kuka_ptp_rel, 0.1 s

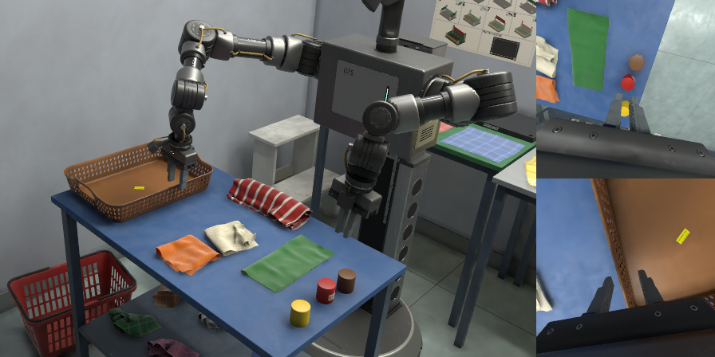R joints 104 32 -123 89 -70 8 -34, 568 -330 78, 0 -11 -99, -2 -99 11, 44. L joints 120 35 -125 100 -61 21 -26, 559 270 194, 7 -12 -99, 1 99 -12, 14. Torso joints 704. Base. Camera 1591 918 947, -67 -58 -47, -68 73 7

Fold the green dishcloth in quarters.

R: PTP_REL {A1 -0.33, A2 0.01, A3 -0.05, A4 -0.14, A5 0.17, A6 -0.20, A7 -0.06}
L: PTP_REL {A1 0.02, A2 0.03, A3 0.01, A4 0.06, A5 0.00, A6 -0.03, A7 0.03}
L: GRIP(14.5)
